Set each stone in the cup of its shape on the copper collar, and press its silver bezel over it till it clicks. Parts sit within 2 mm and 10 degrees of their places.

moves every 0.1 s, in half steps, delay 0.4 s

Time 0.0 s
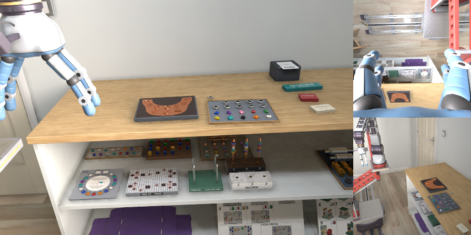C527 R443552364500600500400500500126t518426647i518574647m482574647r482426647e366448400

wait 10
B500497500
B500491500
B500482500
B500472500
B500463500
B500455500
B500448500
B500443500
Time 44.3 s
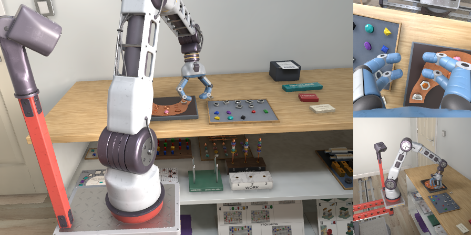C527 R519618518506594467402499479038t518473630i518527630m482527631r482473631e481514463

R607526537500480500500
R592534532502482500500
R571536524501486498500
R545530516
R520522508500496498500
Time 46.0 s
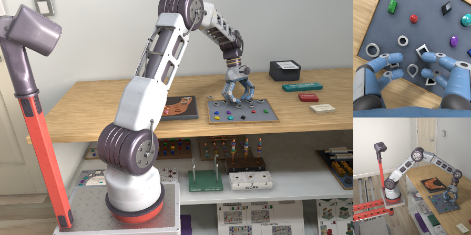C527 R561629531515594470411500455030t518478630i518524630m482525631r482475631e502531480

Rt500498500i500499500m500499499r500501499
Rt500498499i500498498m500494498r500504498
R500498500t500501498i500496497m500493497r500507497
R500486500t500503498i500495497m500491497r500508497
R493472497i500495498m500491496r500509496
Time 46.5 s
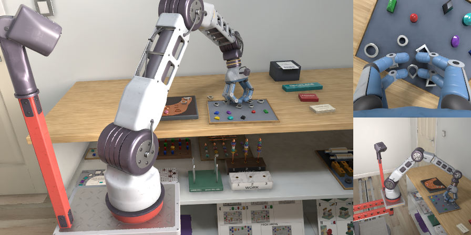C527 R561630531515594470411500455010t518487630i518514631m482519631r482483631e502531480

R471462490500504500500t500502499i500496499m500490496r500510495
R443458483500510500500t500502499i500497499m500489495r500511495
R416462472500514500500i500497499m500488495r500512494
R398472466500518500500t500502500i500497499m500487494r500513494
R391484464500520500500t500502499i500497498m500487493r500514493
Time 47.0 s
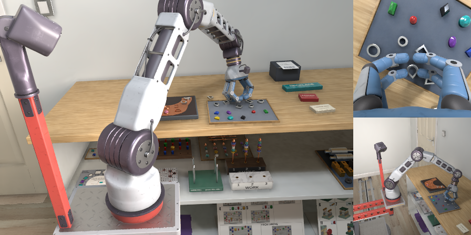C527 R560627531515594469411500455005t518488628i518509627m482518631r482483631e501530479

R391496464500520502500m500486492
R391500464500520502500
R391500464499520502500i500499500m500487493
R391500464499520502500t500496502i500505503m500493497r500507497
R389500466500520502500t500495503i500507504m500495498r500505498
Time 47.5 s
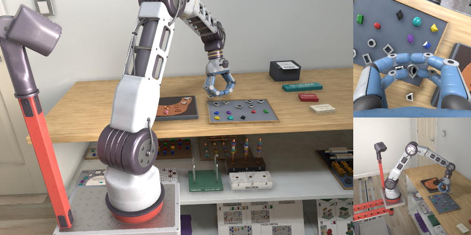C527 R537618524512594468405501468000t518491628i518505626m482518631r482483631e488519469

R389500466500520500500t500497502i500504502m500493497r500507497
R396502467500520500500t500502499i500498499m500489495r500511495
R411512469499516502500t500505496i500493495m500486492r500514492
R431520477499512502500t500505497i500493496
R458522487500508502500
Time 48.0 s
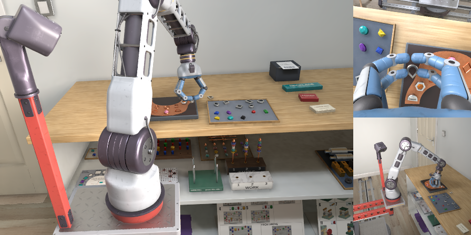C527 R503618513505594467401501487006t518487629i518509629m482518631r482483631e473510456

R480518494t500501500i500498499r500515492
R494510499500502502500t500497502i500504502m500492496r500508496
Rt500495503i500507504m500495498r500505498
R500500500
Rt500500499i500501500m500491496r500509496
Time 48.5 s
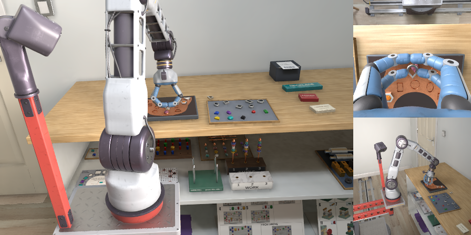C527 R485622508501594467400501498000t518491627i518504625m482518631r482483631e468508453

Rt500505497i500493496m500487493r500513493
R500504500502500500500i500492495m500485492r500515492
R502506500504500501500i500494497
R502510500504500501500i500498499
R500512500t500499501i500501501m500489494r500511494
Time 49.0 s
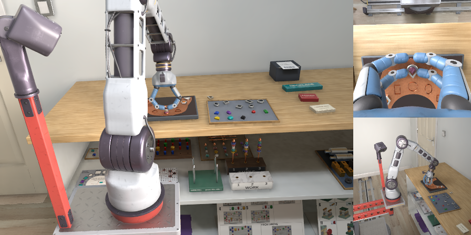C527 R484623507500594467400500499007t518487629i518510629m482518631r482483631e468509453

R500514500t500495503i500507504m500495498r500505498
R500514500
R500518500t500499501i500501501m500491496r500509496
R500522500t500504498i500494497m500486494r500513494
Rt500505496i500492495m500485493r500514493
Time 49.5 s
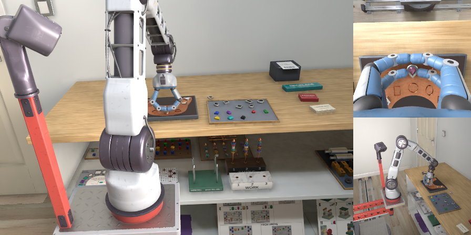C527 R484625507500595469400500499000t518491627i518505626m482518631r482483631e468508453

R500510500t500504497m500485494
R500498500t500502499i500498499
R500486498t500499501i500502501m500488496r500511496
R500486498t500495503i500507504m500495499r500505499
hold
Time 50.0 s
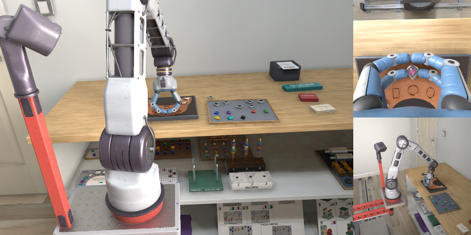C527 R484627508500595470400500499000t518491627i518504626m482518630r482483630e469509454

Rt500499500i500501500m500490495r500510495
Rt500505497i500494496m500486493r500514493
R500500500502500500500i500493495m500485492r500514492
R501502498509500502500i500495497
R501502498513500503500i500498499
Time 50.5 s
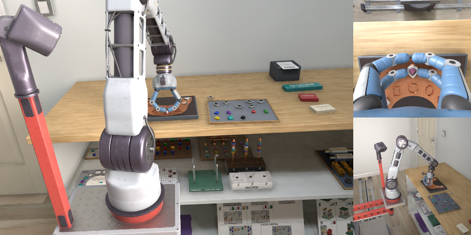C527 R484626508500595469400500499006t518487629i518509628m482518631r482483631e468509453

R501502498509500502500t500499501i500501501m500488494r500511494
R500506500t500495503i500507504m500495498r500505498
R500512500
R500516500t500499500i500501501m500490495r500509496
R500520500t500505497i500494496m500486493r500513493
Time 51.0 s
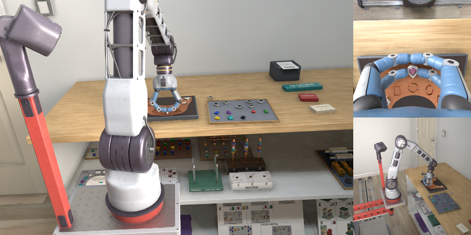C527 R484626507499597475400499499000t518491627i518504625m482518631r482483631e468507450

R500524500i500492496m500485494r500514494
Ri500495497m500485494
R500516500t500501500i500498499
R500502500t500497502i500504503m500491499r500508499
R500488500t500495503i500507504m500494500r500505501
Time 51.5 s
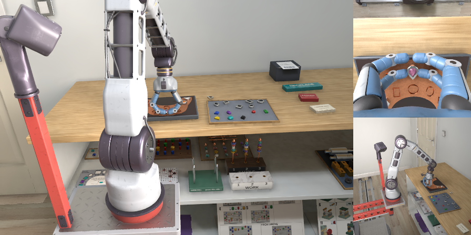C527 R484628507499597476400499499000t518490627i518506626m482519629r482483629e468508451

R500490500
R500496500t500501500i500499500m500490496r500509496
Rt500505497i500493496m500485493r500514493
Ri500492495r500514492
Rt500503498i500495497
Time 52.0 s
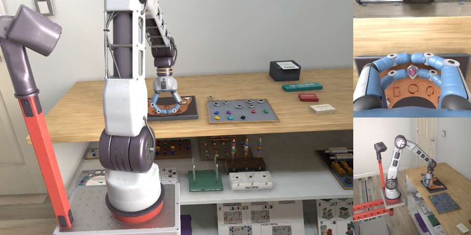C527 R484627507499597476400499499005t518487629i518509628m482518631r482483631e468507450

Ri500498499
Rt500501500i500499500m500486493r500513493
R500502500t500496502i500506502m500492496r500507496
R500498500t500489504i500514504m500500498r500499498
R500488500t500487503i500517504m500504499r500494499
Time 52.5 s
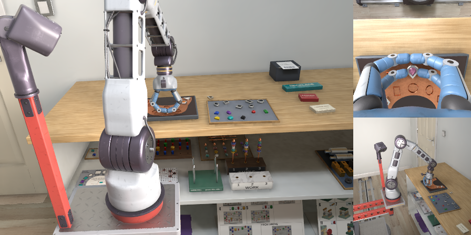C527 R484626507499597476400498499000t518491627i518504625m482518631r482483631e468508450

R510474500500502500500i500513503m500505500r500494500
R533462501498508499500
R558462503496516499500
R581480504496522499500
R597494502496526499500
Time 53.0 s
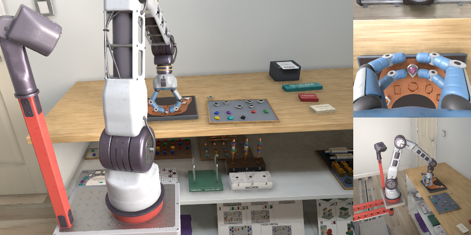C527 R485624507499597476400499500025t518479631i518520630m482521630r482479630e468507449

R601498503494528501500
R602504505496526501500
R602514505496526499500
R595522503496526499500
R579530502494522499500
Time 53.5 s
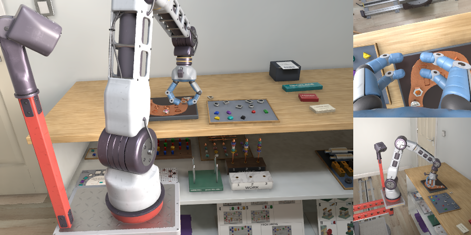C527 R507618508493596472402499521029t518477631i518522630m482523631r482477630e477509452

R558532503496514499500
R533532502496508499500
R515524501
R504512501498500500500
hold
